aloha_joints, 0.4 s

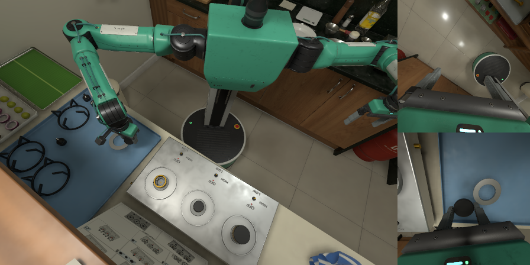R joints 62 90 -68 125 87 -86 52, 405 -457 108, 0 0 -100, -30 -95 0, 49. L joints 103 105 -81 130 -79 108 -154, 312 504 245, 0 0 -100, 0 -100 0, 110. Torso joints 609. Base. Camera 726 -186 833, -46 4 -89, -6 100 7
[1.793, 1.828, -1.414, 2.262, -1.373, 1.892, -2.680, 1.00, 1.085, 1.573, -1.180, 2.176, 1.516, -1.496, 0.912, 0.44, 0.609, 0.000, 0.000, 0.000]

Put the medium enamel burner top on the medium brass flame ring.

[1.792, 1.831, -1.416, 2.264, -1.374, 1.889, -2.681, 1.00, 1.208, 1.278, -1.168, 2.062, 1.506, -1.671, 1.057, 0.35, 0.610, 0.000, 0.000, 0.000]
